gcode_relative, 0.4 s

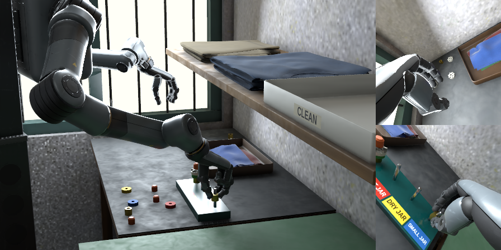R 351 -385 65, 0 -1 -100, 100 -2 0, 10, tips 16 33 123, 25 60 124, 6 60 124, -14 43 56. L 533 211 189, 4 -1 -100, -100 8 -4, 35, tips 17 -21 124, 26 -72 125, 6 -73 124, -15 -73 121. Base. Camera -443 -1588 633, 49 83 -26, 86 -51 -1

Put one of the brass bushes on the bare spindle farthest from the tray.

T1 G91 G1 X0.5 Y0.1 Z-9.8 A0.0 B0.0 C0.0 S0.0
T2 G91 G1 X0.0 Y0.0 Z0.0 A0.0 B0.0 C0.0 S35.3
